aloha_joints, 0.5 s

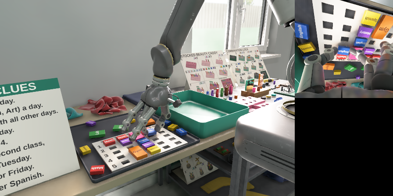R joints -13 23 3 129 7 22 -95, 493 151 50, 14 14 -98, -7 99 13, 34, tips 0 -30 176, 30 111 168, 0 27 178, -30 110 167. Torso joints 722. Base. Camera -83 562 387, 79 -54 -29, -57 -82 -3
[-0.233, 0.401, 0.051, 2.244, 0.130, 0.382, -1.662, 0.22, 0.000, -0.030, 0.176, 0.030, 0.111, 0.168, 0.000, 0.027, 0.178, -0.030, 0.110, 0.167, 0.722, 0.000, 0.000, 0.000]

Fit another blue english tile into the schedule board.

[-0.202, 0.426, 0.066, 2.216, 0.126, 0.434, -1.696, 0.13, 0.000, -0.028, 0.176, 0.030, 0.110, 0.168, 0.000, 0.024, 0.178, -0.030, 0.110, 0.167, 0.722, 0.000, 0.000, 0.000]
